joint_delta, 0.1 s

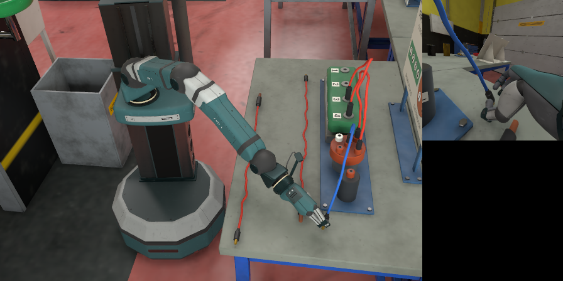R joints -44 63 56 -6 39, 651 619 28, 13 66 -74, 92 19 34, 17, tips 17 24 106, 17 69 107, 6 43 74. Torso joints 472. Base. Camera 1417 420 1029, -74 -9 -67, -5 100 -8

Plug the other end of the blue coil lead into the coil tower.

R497516480502502501t500500500i500499500m500500500
